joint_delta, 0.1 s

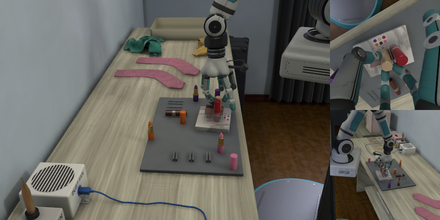R joints -33 23 132 16 28 -11, 354 234 880, -10 9 -99, 86 50 -5, 27, tips 0 -23 147, 97 -31 141, 14 19 147, -11 16 145, -96 -31 141. Torso joints 704. Camera 0 1263 1435, 42 -77 -48, -89 -46 -3

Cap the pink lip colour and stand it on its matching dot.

R500498500499502500502t500500500i514495490m500500500r499502501l488496492
